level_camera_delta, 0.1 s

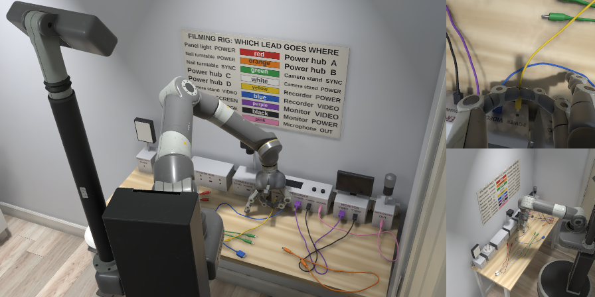R 119 1270 1345, 6 99 -8, -95 8 29, 0, tips 0 -13 158, 30 97 176, 0 7 161, -30 95 176. Base. Camera 1312, -3 59 81, 100 6 0

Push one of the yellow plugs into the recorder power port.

R500500500500500500500t500510494i500500500m500485491r500501499
